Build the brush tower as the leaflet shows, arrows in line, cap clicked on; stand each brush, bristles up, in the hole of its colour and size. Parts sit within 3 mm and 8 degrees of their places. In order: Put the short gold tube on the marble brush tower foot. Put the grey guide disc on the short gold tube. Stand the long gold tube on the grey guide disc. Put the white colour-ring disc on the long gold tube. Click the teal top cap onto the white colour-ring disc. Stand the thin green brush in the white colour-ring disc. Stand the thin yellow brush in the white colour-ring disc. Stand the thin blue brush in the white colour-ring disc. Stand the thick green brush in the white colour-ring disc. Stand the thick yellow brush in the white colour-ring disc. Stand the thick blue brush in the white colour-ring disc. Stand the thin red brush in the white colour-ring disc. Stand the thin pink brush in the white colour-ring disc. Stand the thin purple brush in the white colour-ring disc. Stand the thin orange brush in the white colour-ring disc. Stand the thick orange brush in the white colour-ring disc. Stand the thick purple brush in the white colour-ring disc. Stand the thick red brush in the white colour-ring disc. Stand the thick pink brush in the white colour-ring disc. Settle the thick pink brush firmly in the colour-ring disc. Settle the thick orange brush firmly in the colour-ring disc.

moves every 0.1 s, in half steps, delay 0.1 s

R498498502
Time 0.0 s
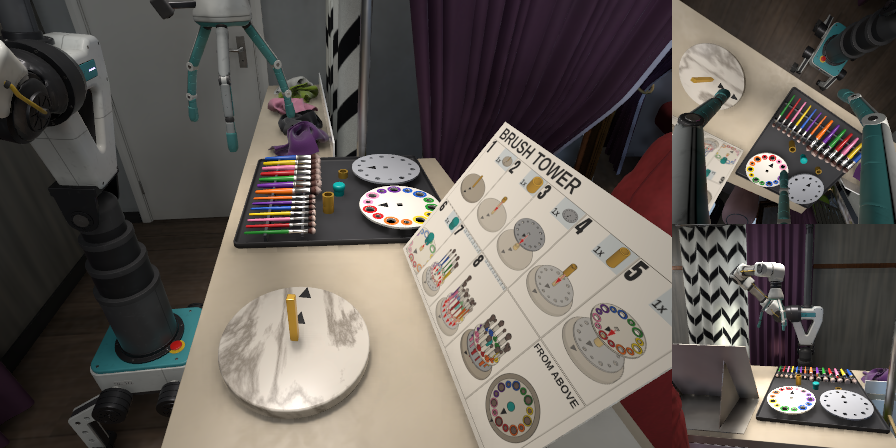C534 R461547398500600500488500599175t500404700i583548700m417548700e411470325

B500505500
B500516500
B500532500
B500546500
B500556500
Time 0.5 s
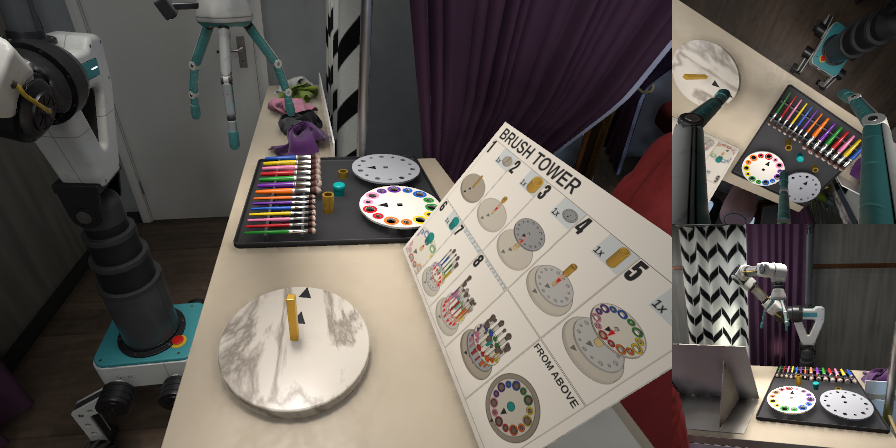C534 R460547404500600501488499599175t500404700i583548700m417548700e410469331

B500560500
B500557500
B500549500
B500537500
B500522500
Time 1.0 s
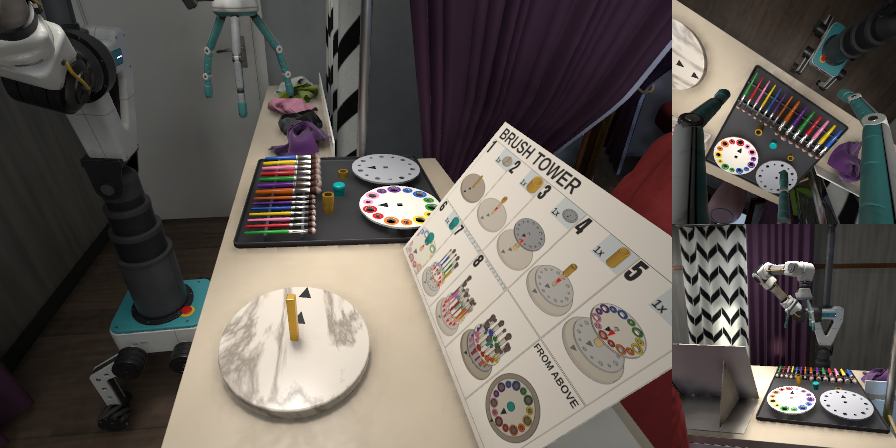C534 R457546437500600499488501599175t500404700i583548700m417548700e407469361

hold
hold
hold
hold
hold
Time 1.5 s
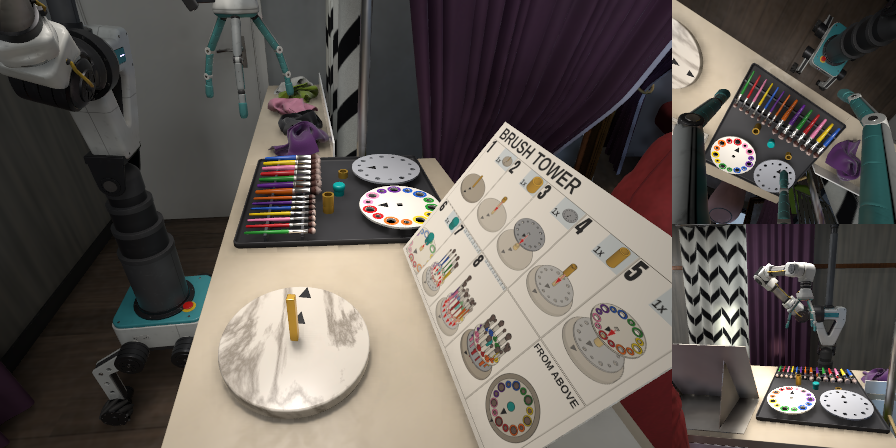C534 R457547437500600501488499599175t500404700i583548700m417548700e405471363

R495496513
hold
hold
hold
hold
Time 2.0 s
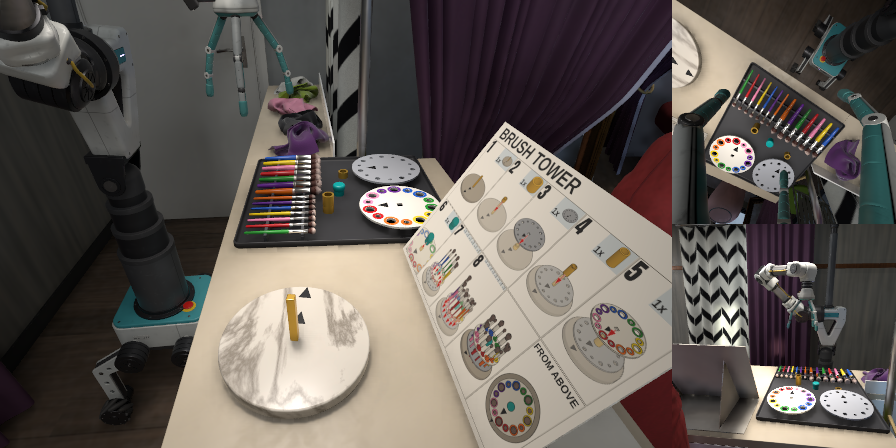C534 R456547439500600500488500599175t500404700i583548700m417548700e406470365

hold
hold
R498496500
R499494494500502498500
R499492488502504498500
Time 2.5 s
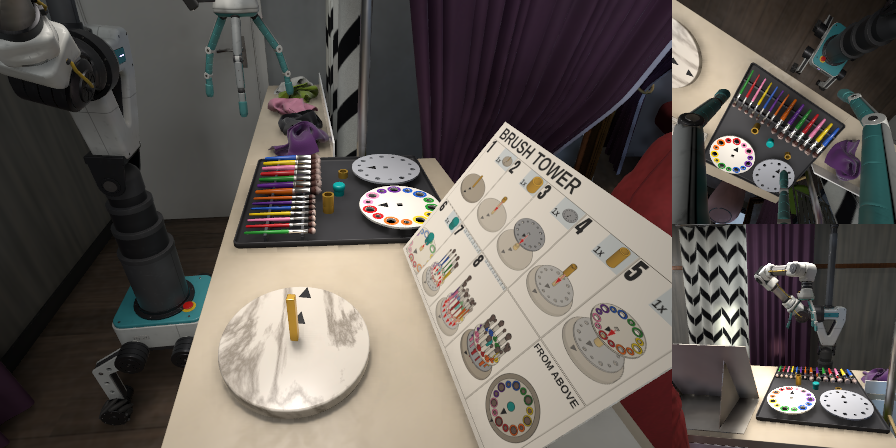C534 R456546438500600500488500599175t500404700i583548700m417548700e406470365

R500492482502506496500e480508482
R499490474502508496500e474508479
R501488470502510496500e467508475
R502486464504512496500e463512472
R502486458506514495500e458516466
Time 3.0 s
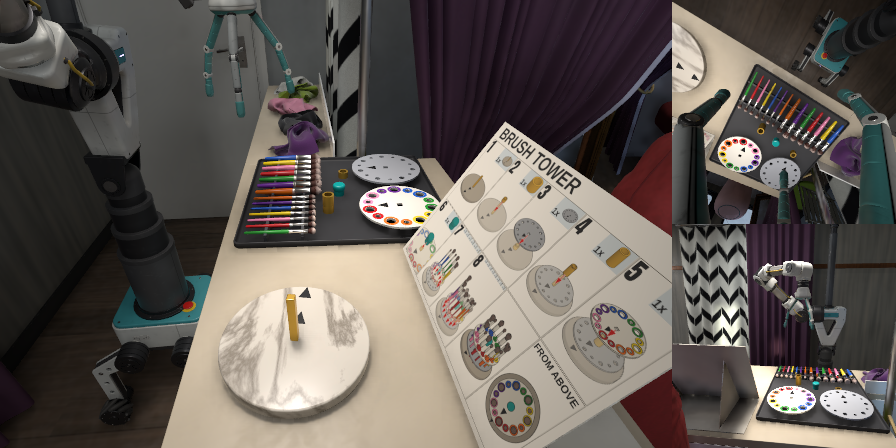C534 R457545434502600501493499600175t500404700i583548700m417548700e402470362

R501484452505516493500e454520463
R499484448507516493500e449524459
R496484446507516493500e447528457
R496486442509516493500e443534456
R496488442509518493500e443540454
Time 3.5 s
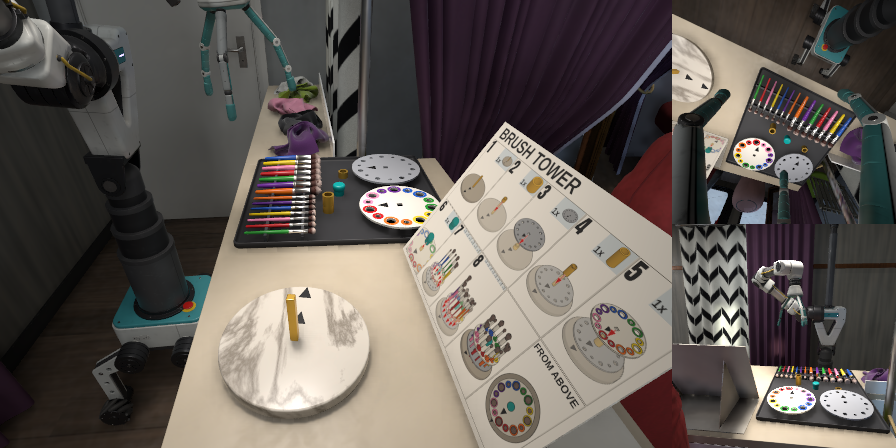C534 R458542424506600506503494600175t500404700i583548700m417548700e393474356

R494492440511518493500e443546454
R492494443513518493500e443554452
R490498445515516494500e445560451
R490502447517516494500e447568451
R491506451517514494500e453574453
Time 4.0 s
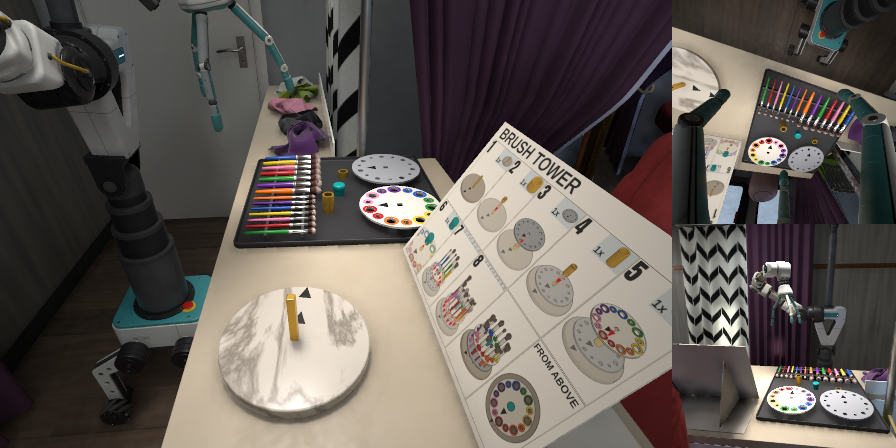C534 R457541413512598514514484598175t500404700i583548700m417548700e382482347

R491510457519512494500e457580454
R490514465520510496500e465586455
R493518475522508496500e474590461
R494522483522506498500
R497524492522502498500
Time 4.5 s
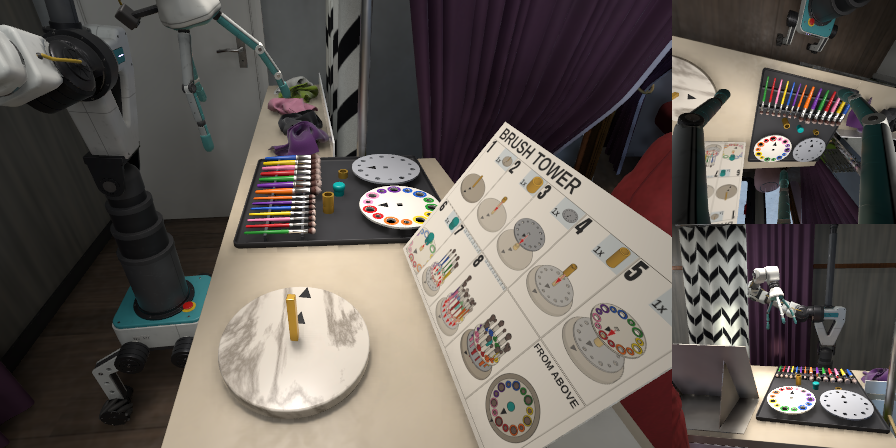C534 R456544406517595527521470593175t500404700i583548700m417548700e374496339

R500526502522500498500e501598470
R503526514520496498500e513596474
R507526525520494498500e524594479
R508524535518490498500e537590486
R511522547516486498500e543582489
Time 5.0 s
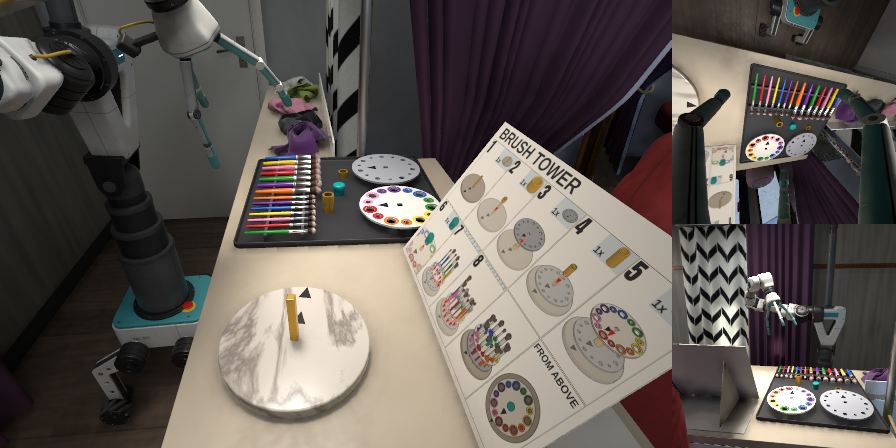C534 R457549407518590541519456588175t500404700i583548700m417548700e374514333

R512520555514484499500e552572495
R513516563512482497500e556558500
R511512569510480497500
R510508573508478497500e565540509
R508504576504476498500
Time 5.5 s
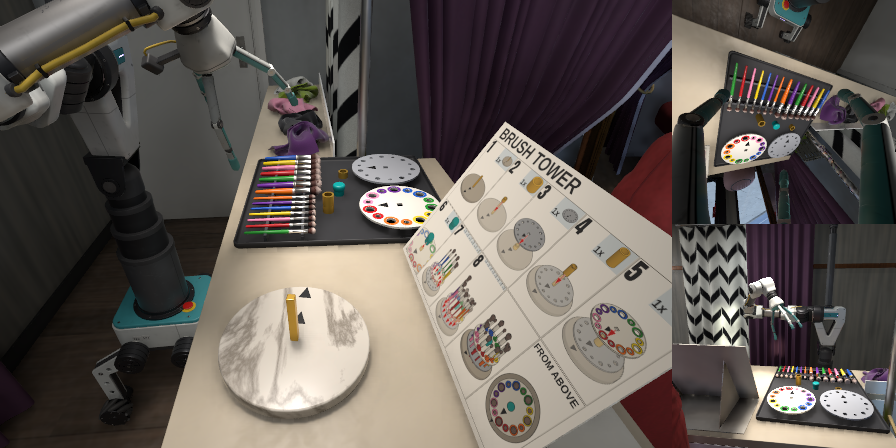C534 R459553418514585550509448585175t500404700i583548700m417548700e386529332

R506502576502476498500e578522518
R502498576498476500500
R498496573494478501500e571484523
R493492571490480503500e563466522
R491492563488482503500e557452524
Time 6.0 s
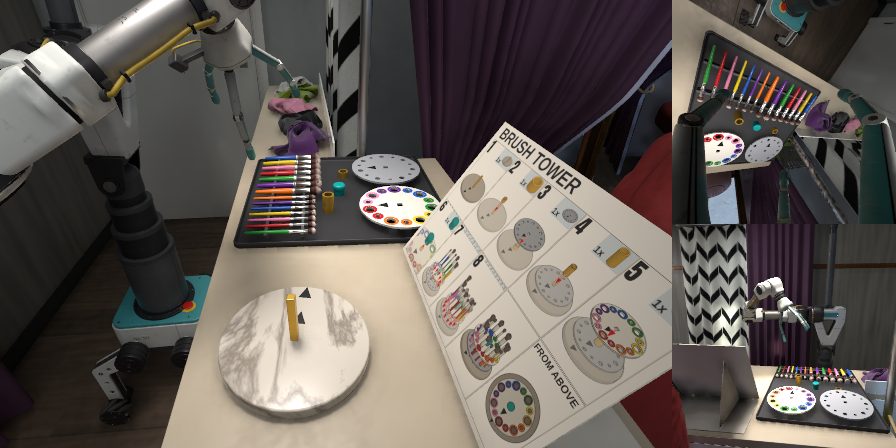C534 R460553432506585552496448586175t500404700i583548700m417548700e403535337

R488490558484482504500e557450526
R489490549483484506500e557452528
R490490541480486504500e553450529
R490488535478490504500e543446530
R487488530476492502500e537440530
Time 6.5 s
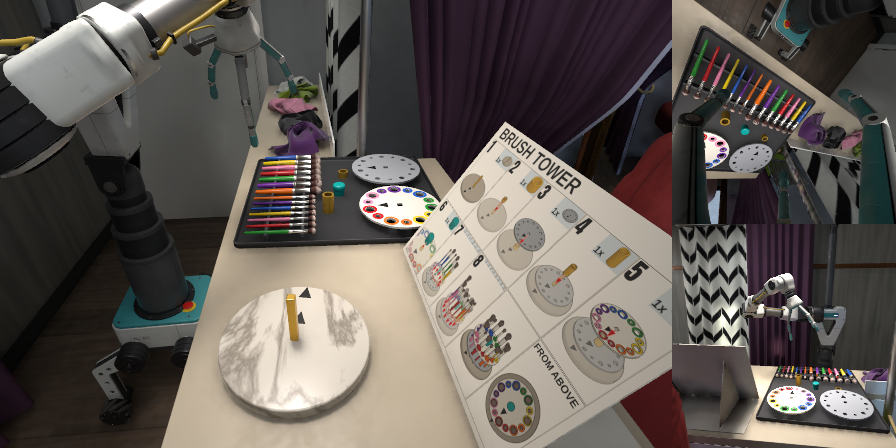C534 R458552442498590543488458590175t500404700i583548700m417548700e415525343

R488488523476494501500e532436533
R490488519476494501500e525438530
R491486513476496499500e519436530
R491486507474498499500e515440527
R492486505476500499500e509438527
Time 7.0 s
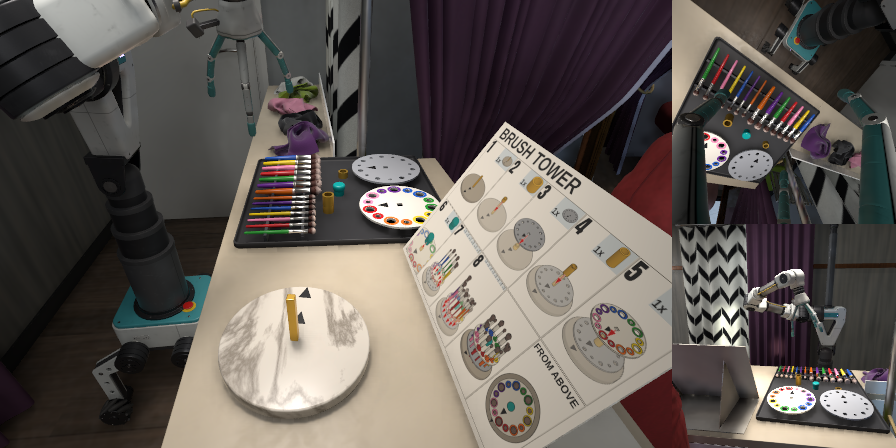C534 R456551444496596528484472595175t500404700i583548700m417548700e422513349

R494486501476502499500e504442524
R496486498478502498500e501442524
R497484494477504496500e496446521
R497484494479504496500e494452517
R497486492481504496500e492458515
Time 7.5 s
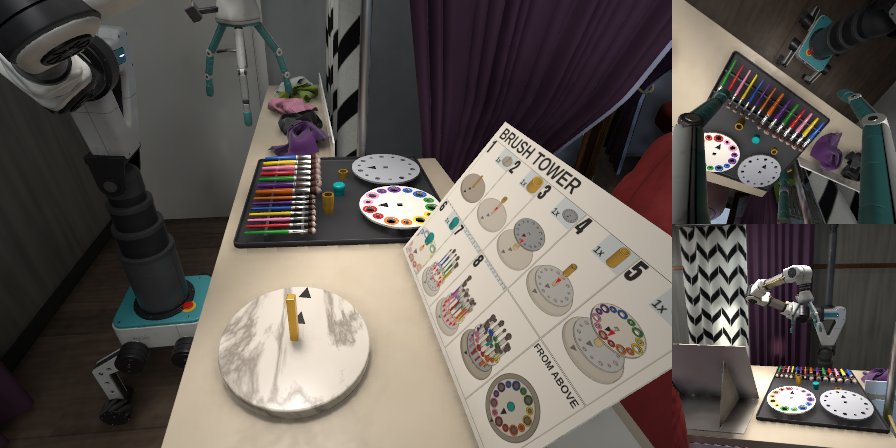C534 R456549443497599513485487598175t500404700i583548700m417548700e424501355

R497486492484504498500e491464511
R497488492486504497500e489468509
R497488494488504497500e491474507
R498492496e490480505
R498492496492502497500
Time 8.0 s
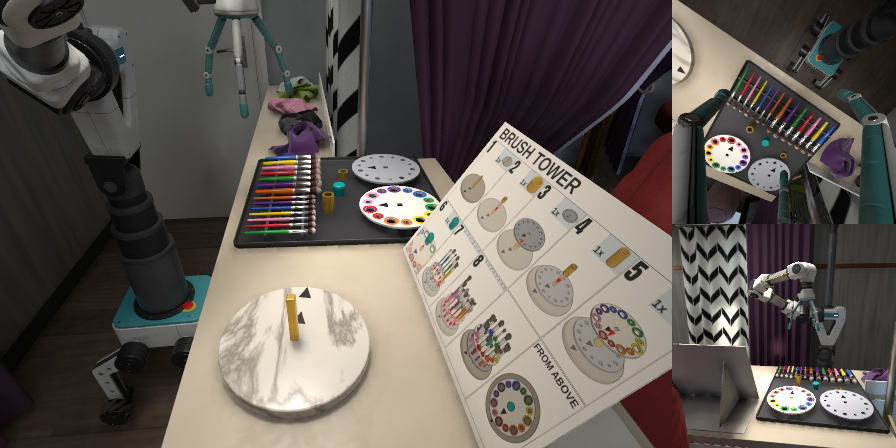C534 R456547440499600503487497599175t500404700i583548700m417548700e423492358

hold
hold
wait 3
R496496502
R494496505
R495496507
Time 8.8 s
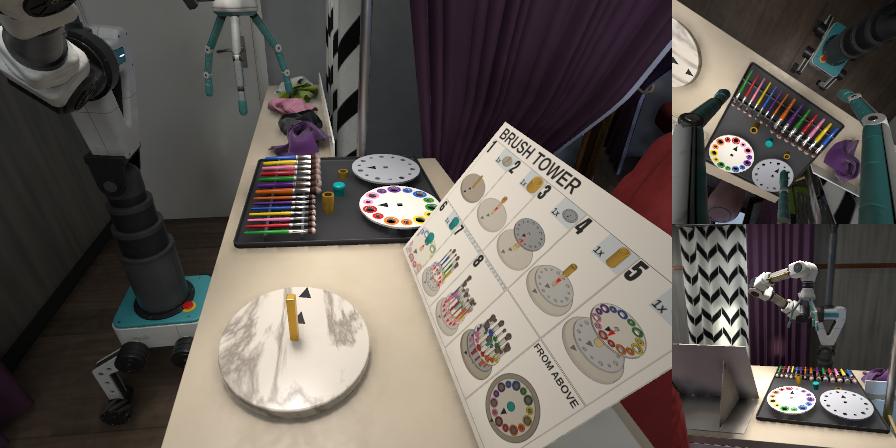C534 R456546440500600500488500599175t500404700i583548700m417548700e422490359

hold
R496496504
hold
hold
R512510515500496500500t500505500i496498500m504498500
R529524529500492500500t500510500i491495500m509495500
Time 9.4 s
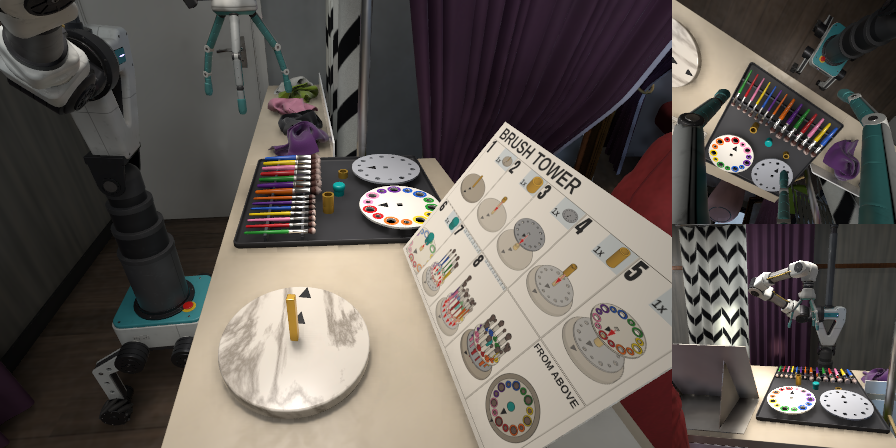C534 R455546440500600500488500599175t500404700i583548700m417548700e422490360

R558546550500484500500t500512500i490494500m510494500
R579564568500478500500t500511500i491495500m509495500
R595578581500472500500t500511500i491495500m509495500e578512570
R606586590500470500500t500511500i491495500m509495500e583514582
R610590593502468498500t500511500i491495500m509495500
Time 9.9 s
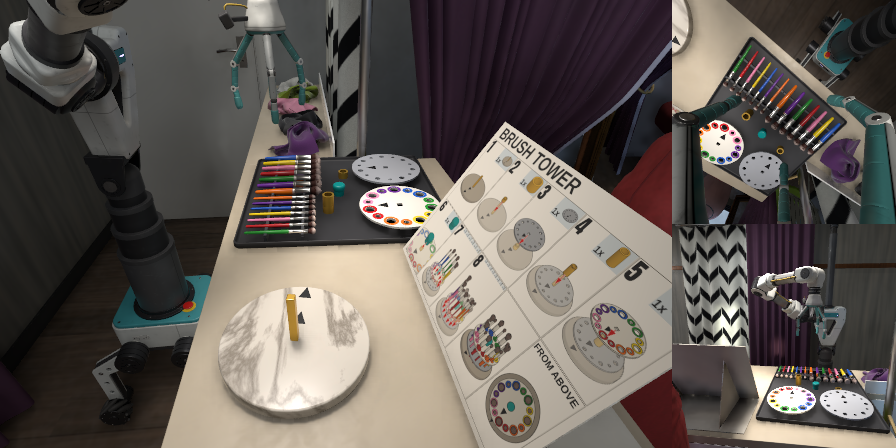C534 R468556450499600500476500597141t500424700i567539700m433539700e432490368

R612590595502468498500t500511500i491494500m509494500
R612592595502466498500t500511500i490494500m510494500
R614592593502468498500t500511500i490494500m510494500
R612596593502468498500t500511500i490495500m510495500
R606600587502470498500t500511500i490494500m510495500
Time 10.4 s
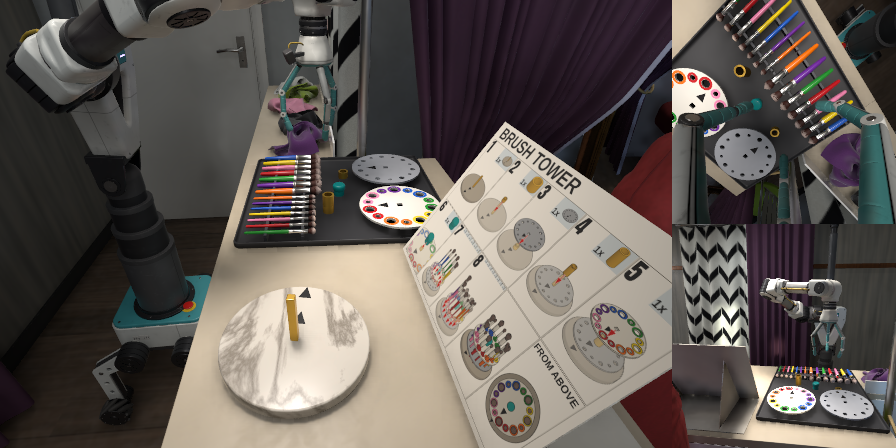C534 R490574468499600500456500590104t500443700i551529700m449529700e449496388

R584604572502474498500t500512500i490494500m510494500
R560604552500480496500t500512500i490494500m510494500
R535590530502486496500t500512500i490494500m510494500
R516570516t500512500i489494500m511494500
R505544508t500512500i489494500m511494500
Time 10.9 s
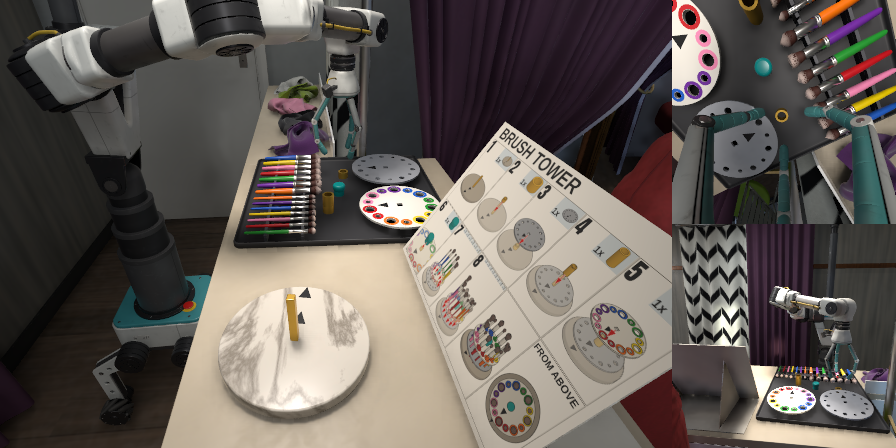C534 R504594480499600500443500582066t500463700i535520700m465520700e459507404

Rt500506500i495497500m509495500
Rt500503500i495497500
Rt500504499i495497499m504498499
Rt500509498i490494497m508495497
Rt500499500i499500500m500499500
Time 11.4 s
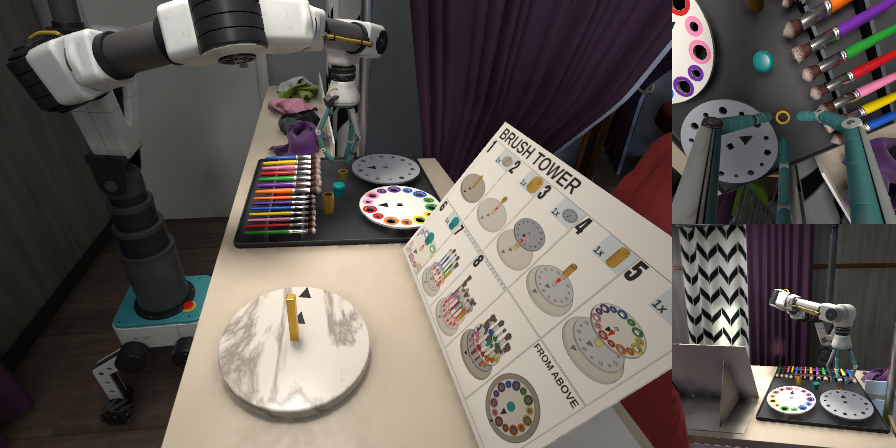C534 R505598480500600501442499581041t500474699i524514699m477514699e460510404

R498500502t500496501m498501501
R500512502498500500500
R502526502
R502538502
R500544502e507520507
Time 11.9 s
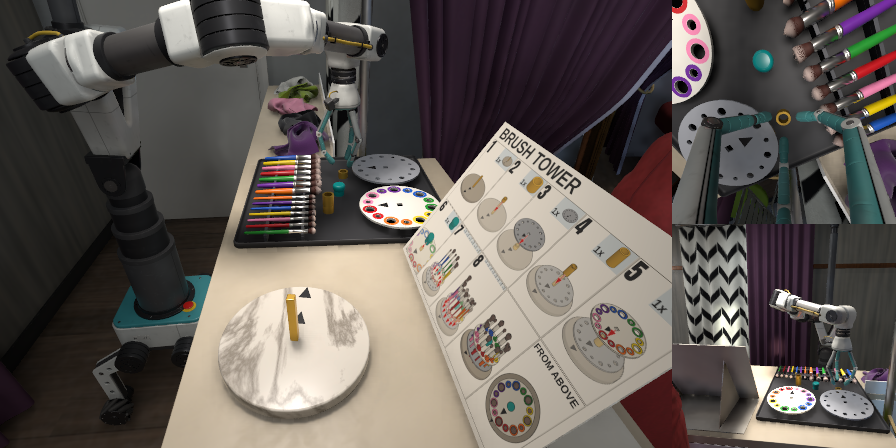C534 R505600480500600500442500581042t500472700i524514700m477513699e461511405

R498544502
R498538502
hold
R498512502
hold
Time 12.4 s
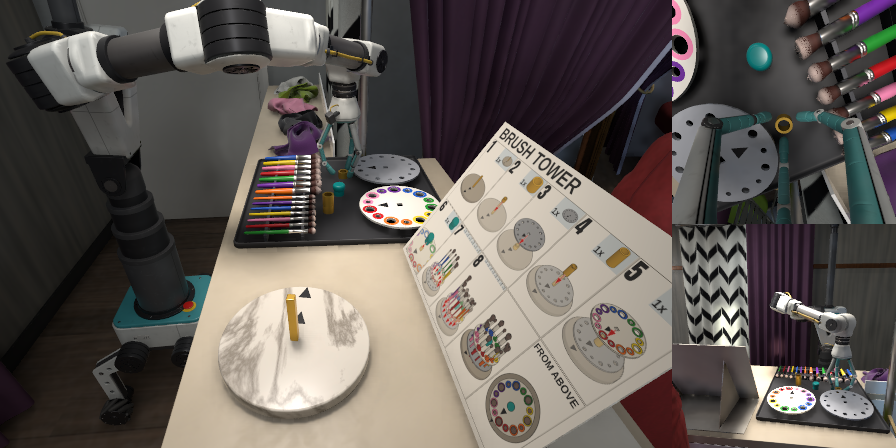C534 R506608480500600500442500582042t500472700i524514700m477513699e462514406

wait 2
Rt500503500i498498500m502499500
Rt500505500i496497500m504498500
Rt500505500i496497500m504498500
Rt500505500i496498500m504498500
Rt500505500i496498500m504498500
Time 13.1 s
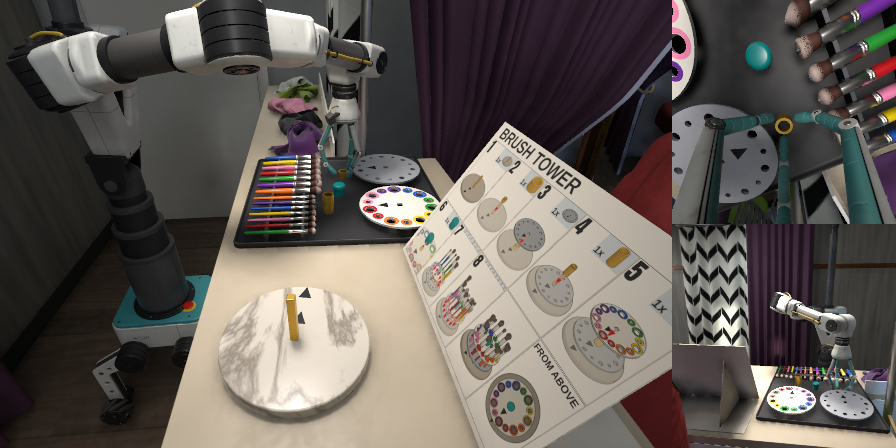C534 R506608480500600500442500582034t500477700i520511700m480512699e462514406

Rt500505500i496498500m504498500
Rt500505500i496498500m504497500
Rt500506500i496497500m504497500
Rt500503499i497498499m503498499
Rt500508497i489494496m510494496
Rt500514495i482490493m517490493
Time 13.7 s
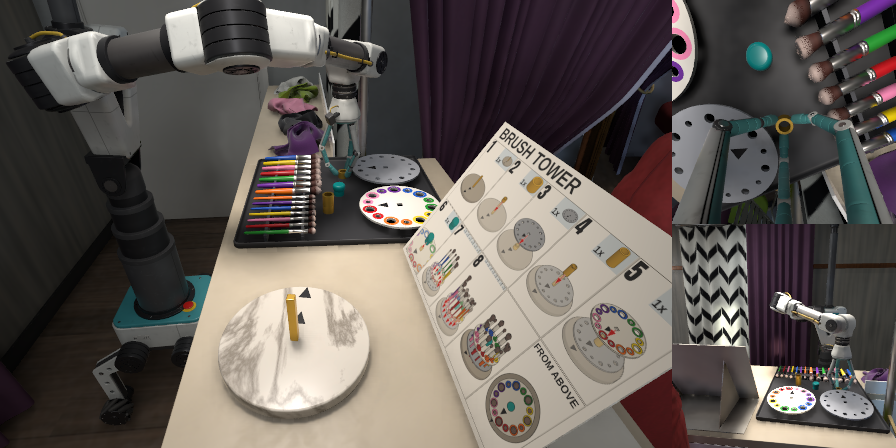C534 R506608480500600500442500582023t500483700i516509700m484509700e462514406

Rt500516494i480488492m519489492
R496494500i481488492
R496476500t500514495
R497450494
R496418476500498500500
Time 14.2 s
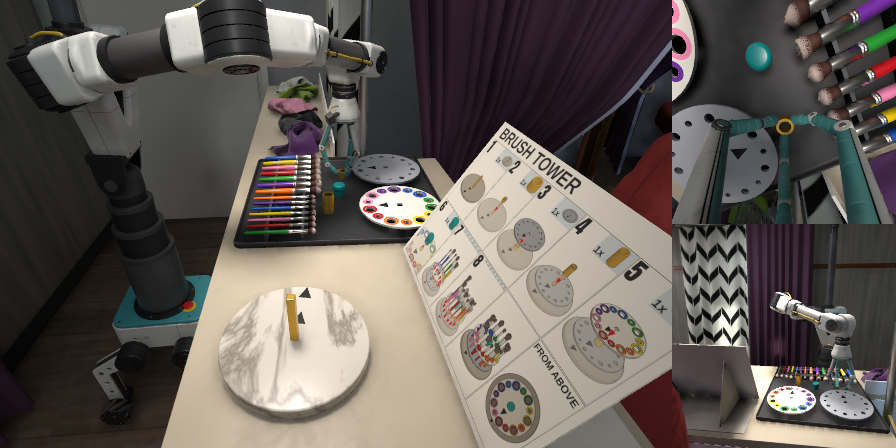C534 R505608480500600500442500581021t500485699i515509699m485509699e461514405

R491400451
R484408409
R477432374500496500500
R474454346
R473468334500496500500e430496365
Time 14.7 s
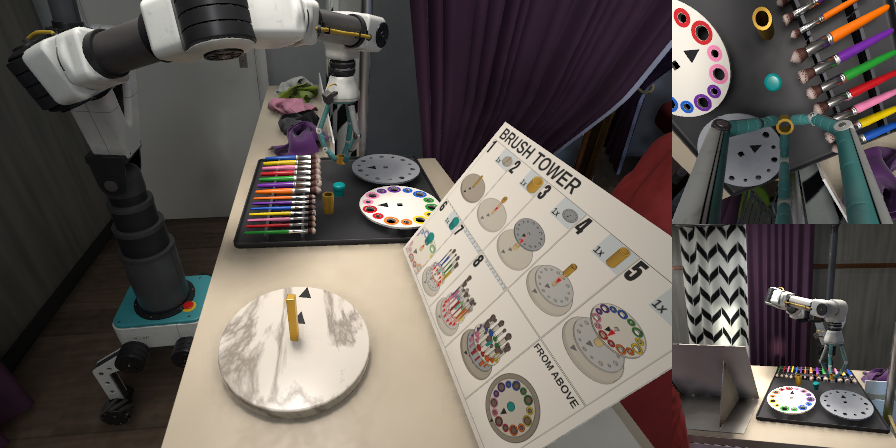C534 R504592469500600500441500581021t500485699i515509699m485509699e456507394

R472472330498496500500e422498369
R472474330
R470474330498496502500
R470474328
R470476328498496502500
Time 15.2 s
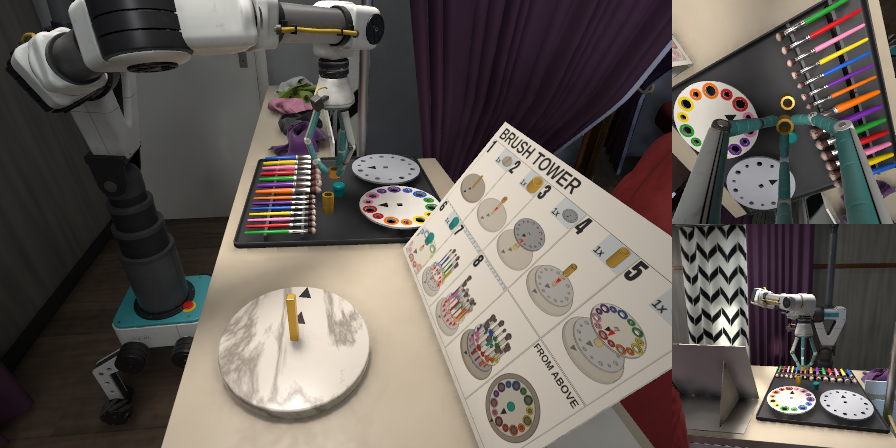C534 R500587436501600500439500579021t500485699i515509699m485509699e441507369

R472474328e401524404
R472474330498496500500
R470474330
R472474330498496500500
R472476328498496500500
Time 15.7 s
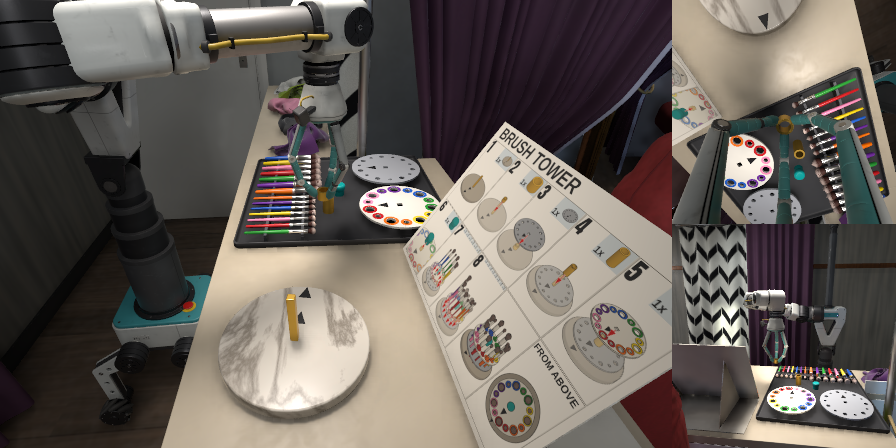C534 R495582403500600500437500578021t500485699i515509699m485509699e423512350

R472480328498496500500
R470484328498496500500
R470490326498496500500
R470492328498496500500e437532470
R473494338498496500500e447526477
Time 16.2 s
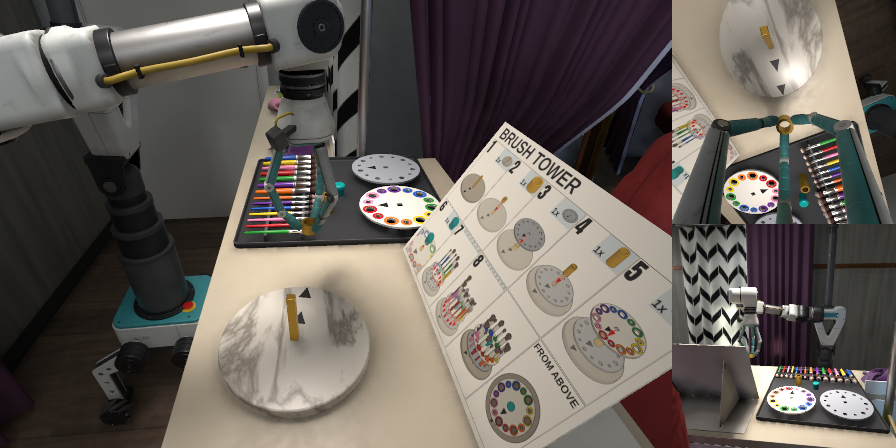C534 R490579369500600500435500576021t500485699i515509699m486509699e406520339

R475496356498494500500t500513496i480489492e460518484
R478498386
R483498415
R489498449
hold
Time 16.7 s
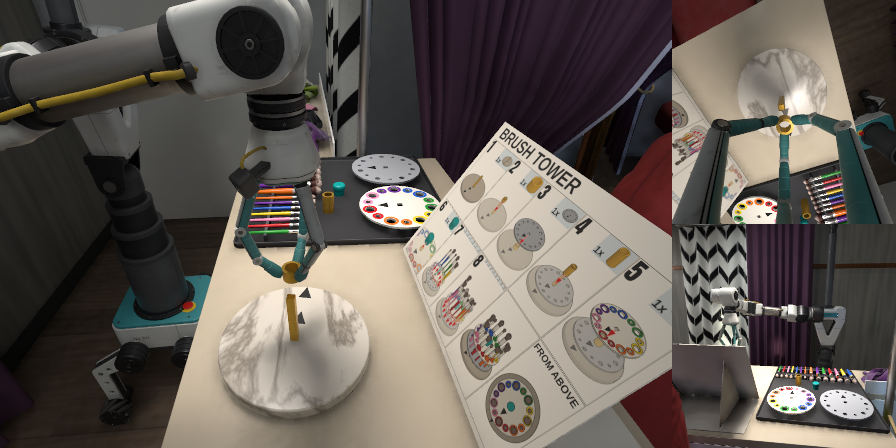C534 R486579342500600500433500574021t500485699i515510699m485509699e398524336

hold
R498496500
hold
hold
Ri480488491m520489492
hold
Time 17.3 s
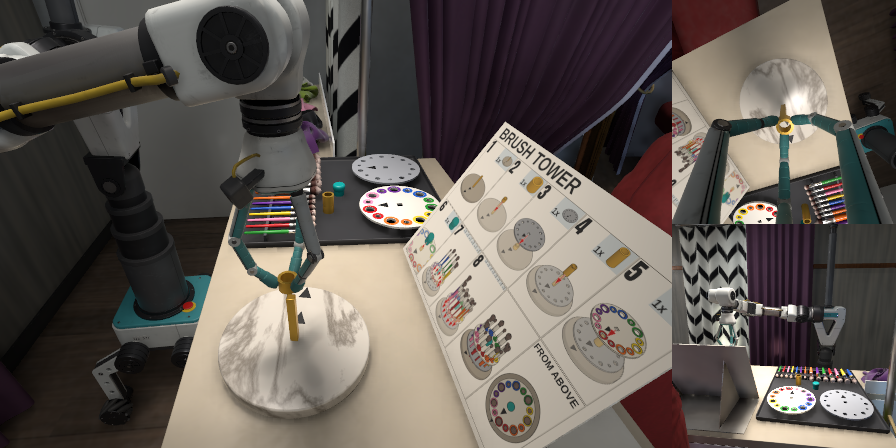C534 R485579339500600499433501574021t500485699i515510699m485509699e397525335

R498496504
hold
hold
R500506500502500500500
R502518496504500500500
R502524496
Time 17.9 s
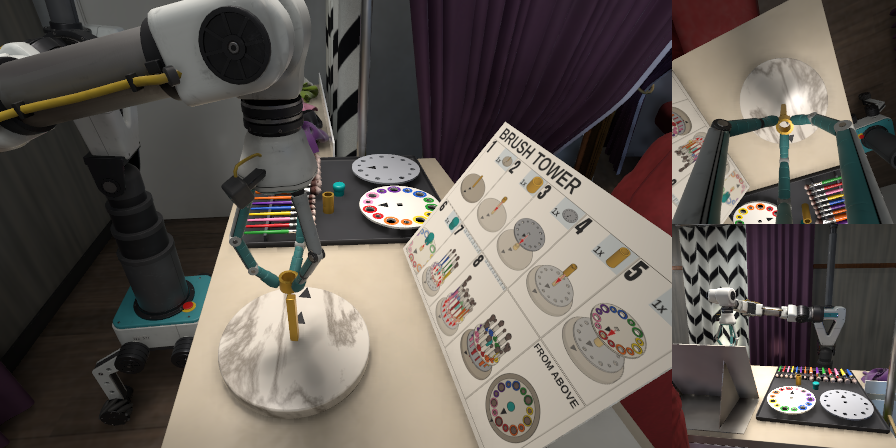C534 R486579339500600500433500574020t500485699i515509699m485509699e398524335

R502528498
R500530500
R498536502
R496554502
R498572502
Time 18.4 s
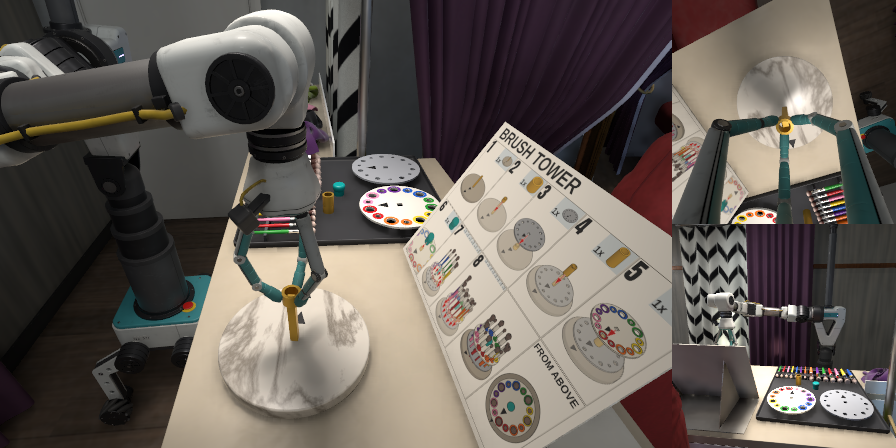C534 R486586338500600501433499574020t500485699i515509699m486509699e397526335

R498584502
R498586502
R496572502
R496554502
R496530502
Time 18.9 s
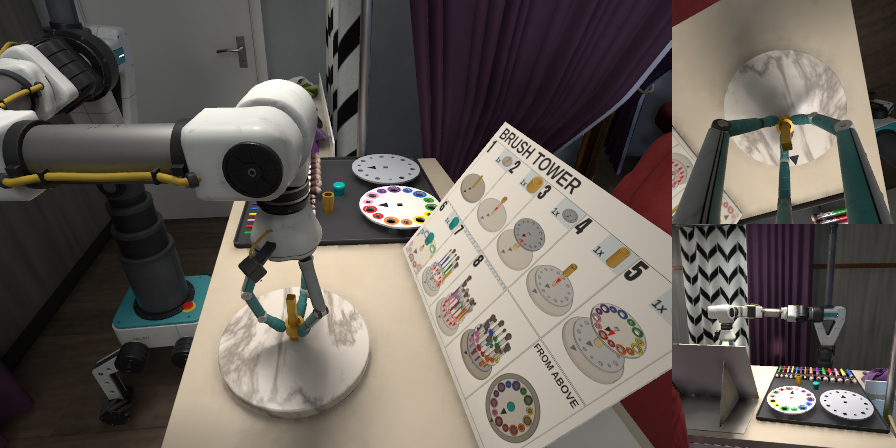C534 R486601338500600501433499574020t500485699i515509699m486509699e396529335

hold
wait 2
R498498502
hold
Rt500509497i485491494m515492494
R498498502t500503499i495497498m505497498
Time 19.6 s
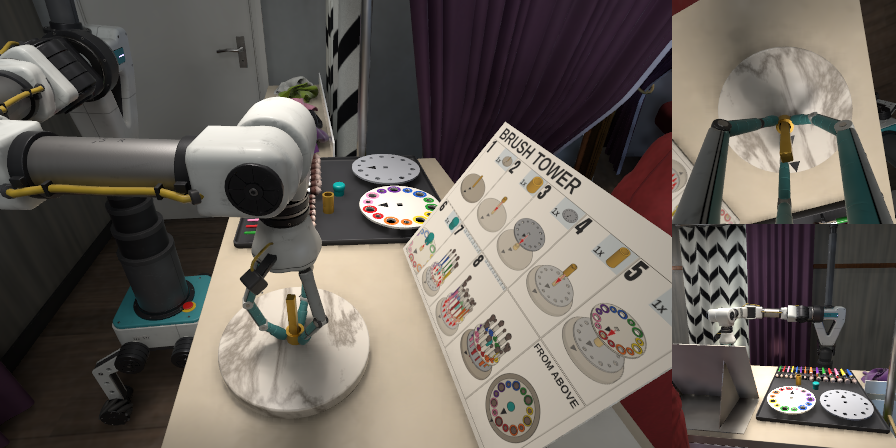C534 R486604338500600501433499574021t500484699i515509699m486509699e396530335

Rt500499500i501500500m499500500
Rt500499500i501501500m499501500
Rt500498500i501501500m499501500
R496494502t500498500i501501500m498501500
R496490502t500494500i504502500m495502500
R496470502t500489500i509505500m491505500
R498446502t500485500i513507500m487507500
R498408502t500483500i515508500m485508500
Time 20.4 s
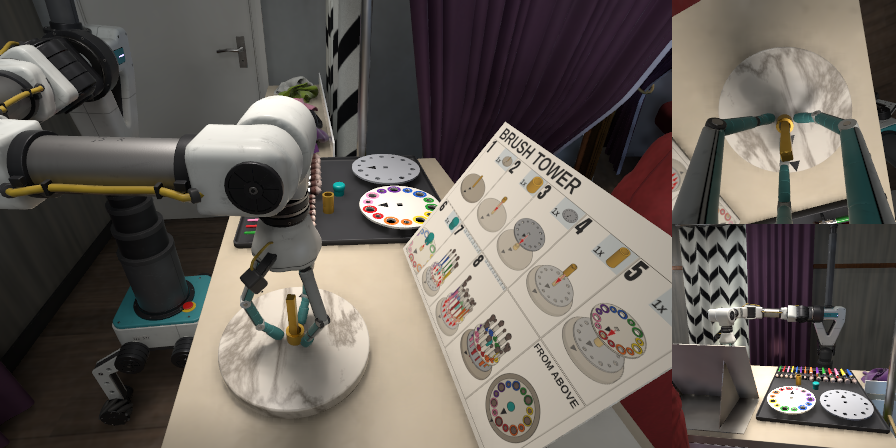C534 R486603338500600501433499574037t500475699i522513699m479513699e396530335

R501380508t500483500i515509500m485508500
R510378535t500483500i515509500m485508500e525466511
R519396570t500484500i515509500m485508500e538458516
R534434611t500484500i515508500m485509500e553454523
R543466640t500484500i515508500m485509500e565454529
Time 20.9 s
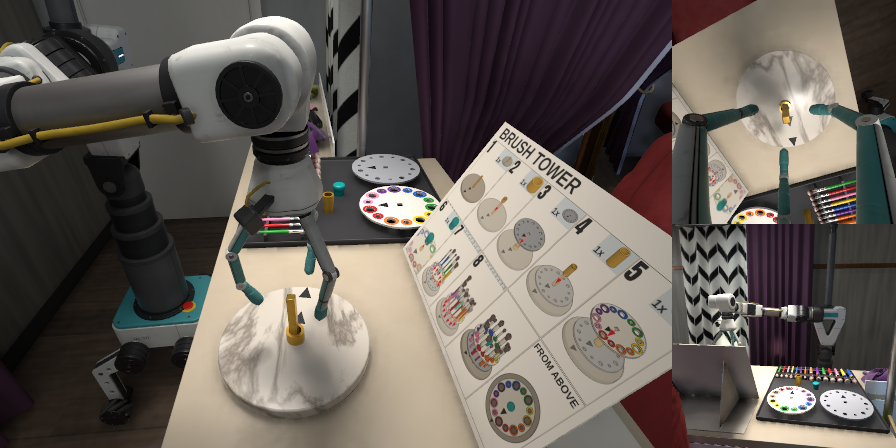C534 R488585342501600501433500574093t500447699i546527700m455526700e399525336

R551490660t500483500i515508500m485509500
R554500667t500483500i515509500m485508500
R554504671t500484500i515509500m486508500
R554504671t500484500i514509500m486508500
R554504671t500485500i512507500m487508500e597468566
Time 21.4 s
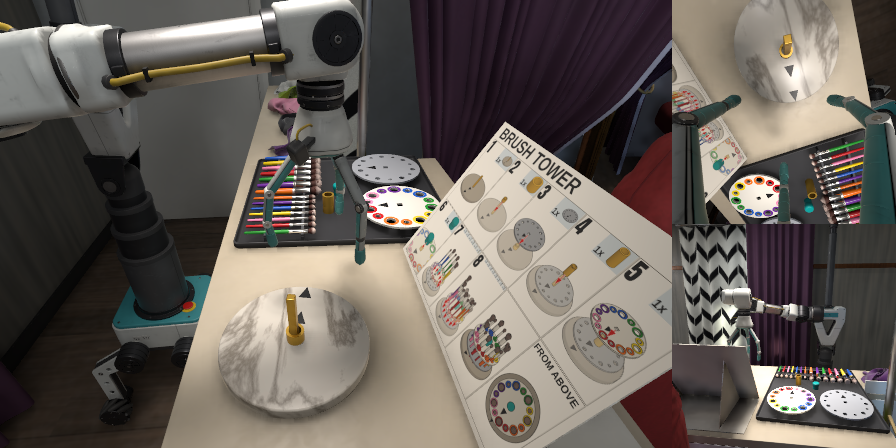C534 R499581374500600500433500574157t500415699i574543700m427542700e416516345

R554506671t500491500e596464574
R554506673e597468582
R554506671
R554504671500500500500
R554504671
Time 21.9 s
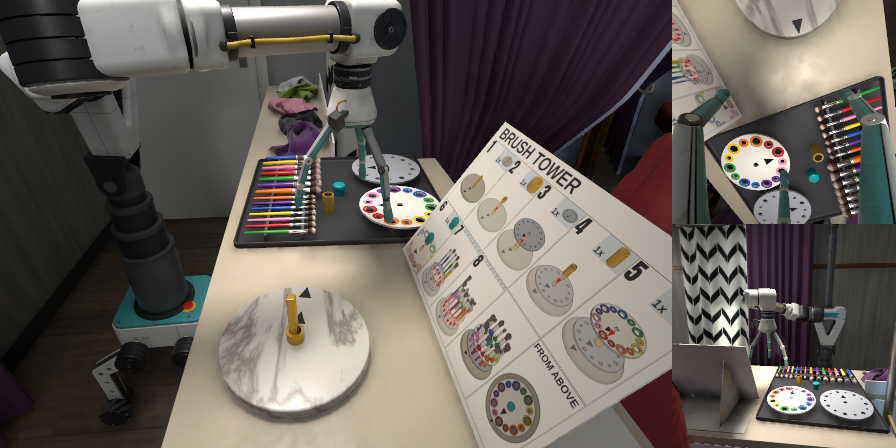C534 R508583403500600500433499574175t500403699i583548700m416549700e432510357

R552506674
R554506673
R554504671
R554504671e575502637
R554504671
